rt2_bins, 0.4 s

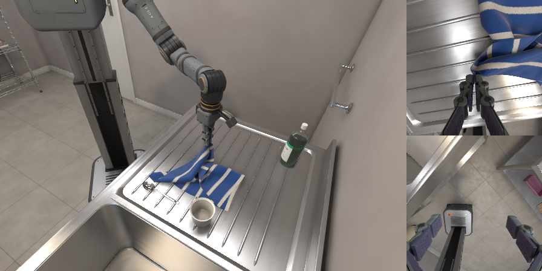R 641 -216 246, 0 0 -100, 0 -100 0, 106. L 520 424 69, 0 -1 -100, 57 -82 0, 2. Camera 1059 226 601, -71 24 -67, 28 96 5

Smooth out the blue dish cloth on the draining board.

0 128 128 128 128 128 128 0 127 132 121 127 129 120 255
